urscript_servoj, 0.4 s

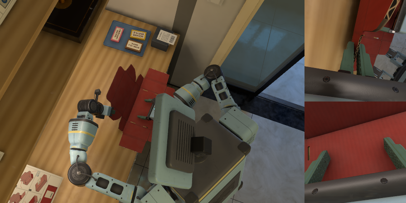R joints 93 37 -107 124 9 -63 85, 469 -59 18, 69 35 -64, 45 -89 0, 99. L joints 115 35 -94 82 121 -76 -13, 531 115 163, -19 -47 -86, -79 -45 42, 7. Torso joints 445. Base. Camera 118 323 1591, 21 -27 -94, -65 -75 7
servoj([1.6159, 0.6400, -1.8601, 2.1601, 0.1494, -1.1020, 1.4888]) # right
rq_move(26) # right
servoj([2.0054, 0.6112, -1.6423, 1.4396, 2.1091, -1.3203, -0.2235]) # left
rq_move(238) # left
set_torso([0.445])
set_base([0.000, 0.000, 0.0000])

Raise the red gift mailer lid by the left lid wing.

servoj([1.6129, 0.6350, -1.8651, 2.1473, 0.1603, -1.0982, 1.4861]) # right
servoj([2.1361, 0.6415, -1.6991, 1.6042, 1.8959, -1.2801, -0.0399]) # left
rq_move(161) # left
set_base([0.000, 0.000, -0.0004])
